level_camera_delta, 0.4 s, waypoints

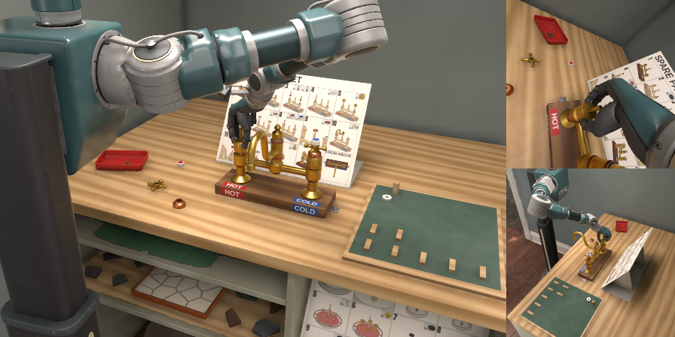R -24 505 1174, 1 100 -1, -48 1 88, 30, tips 15 24 124, 24 68 126, 6 69 125, -10 43 56, -22 42 51. Base. Camera 1512, 1 45 89, 100 -2 0

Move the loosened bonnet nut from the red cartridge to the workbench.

R501499501499455501485t501517495i498489497m500493498r500500500l501500500 B500500500
